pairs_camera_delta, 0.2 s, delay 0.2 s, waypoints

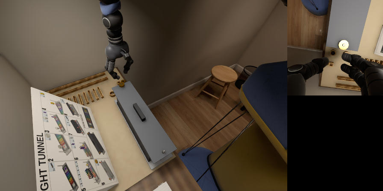R -121 -122 707, -2 62 78, -81 44 -37, 31, tips 0 -27 176, 15 26 178, -15 26 178. Base. Camera 663, 1 -62 -78

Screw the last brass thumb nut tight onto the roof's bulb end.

position x=-6 y=-29 z=+23 rotation rx=+0.5 ry=-19.0 rz=-24.2 grip=-1 thumb thumb_x=+0 thumb_y=+0 thumb_z=+0 index index_x=+0 index_y=+0 index_z=+0 middle middle_x=+0 middle_y=+0 middle_z=+0 | base forward=+0 left=+0 turn_left=+0.0
